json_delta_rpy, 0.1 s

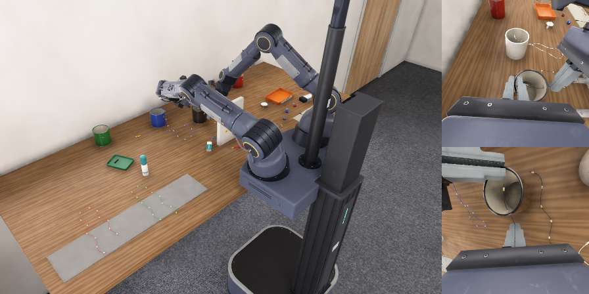R 558 -10 49, 19 36 -91, -1 -93 -37, 0. L 663 -3 79, -3 -76 -64, -100 5 0, 6. Base. Camera -553 1012 1011, 56 -56 -61, -70 -71 1

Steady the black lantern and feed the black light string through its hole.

{"right": {"position": {"x": 0.8, "y": 0.5, "z": 0.2}}}
